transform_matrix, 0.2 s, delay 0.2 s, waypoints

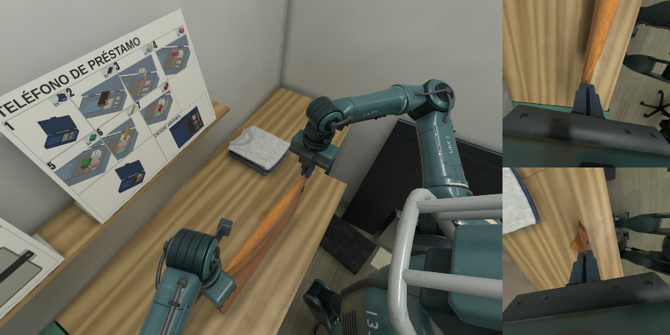R 385 -217 257, 0 0 -100, -100 -1 0, 4. L 385 170 256, 0 0 -100, -100 -1 0, 4. Base. Camera 241 219 825, 38 -49 -79, -78 -62 0
right matrix: 0.011 -1.000 0.004 0.385 -1.000 -0.011 0.000 -0.217 0.000 -0.004 -1.000 0.257; gripper: 0.004
left matrix: 0.014 -1.000 0.002 0.385 -1.000 -0.014 -0.004 0.170 0.004 -0.002 -1.000 0.256; gripper: 0.004
base: 0.000 0.000 0.000

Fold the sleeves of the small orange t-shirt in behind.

right matrix: 0.012 -1.000 0.009 0.360 -1.000 -0.012 0.003 -0.217 -0.003 -0.009 -1.000 0.242; gripper: 0.003
left matrix: 0.017 -1.000 0.008 0.360 -1.000 -0.017 -0.007 0.169 0.007 -0.007 -1.000 0.241; gripper: 0.003
